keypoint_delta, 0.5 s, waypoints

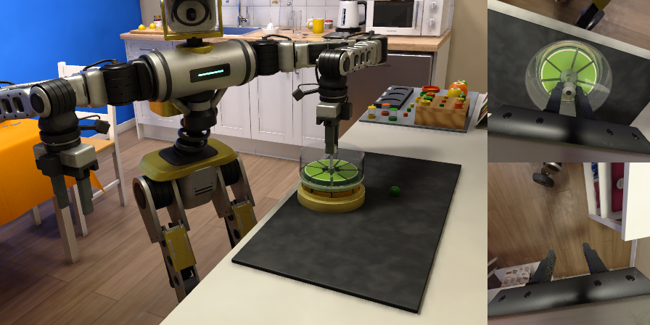R -342 414 812, 0 100 0, 88 0 -47, 53. L 199 439 1116, 0 100 0, 44 0 90, 23. Base. Camera 1411, -2 39 92, 100 5 0

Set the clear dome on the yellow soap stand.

R500500500 L500512500490500479511500521 B500500500
